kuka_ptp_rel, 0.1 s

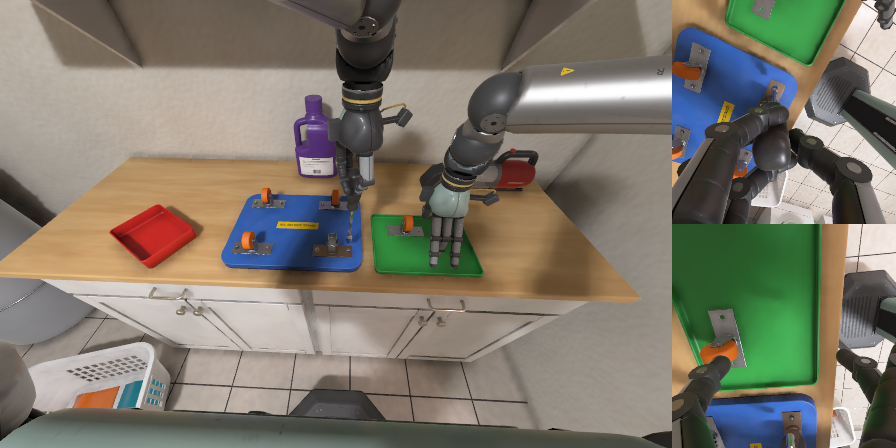R joints 129 38 -126 110 -70 25 -22, 506 -221 121, 0 1 -100, -100 1 0, 100, tips 0 -61 145, 23 100 131, 0 57 146, -23 103 129. L joints 149 -1 -130 91 -45 58 -153, 497 -26 266, -1 -2 -100, -94 -35 2, 24, tips 0 11 144, 23 -5 146, 0 -31 146, -23 7 141. Torso joints 696. Base. Camera 134 1 542, 68 3 -74, 4 -100 0

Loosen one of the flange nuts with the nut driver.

R: GRIP(85.1)
R: SET_thumb({thumb_x 0.0, thumb_y 2.0, thumb_z -0.2})
R: SET_middle({middle_x 0.0, middle_y -4.0, middle_z 0.7})
L: PTP_REL {A1 -0.56, A2 0.08, A3 0.03, A4 0.46, A5 0.22, A6 -0.89, A7 0.33}
L: GRIP(8.8)
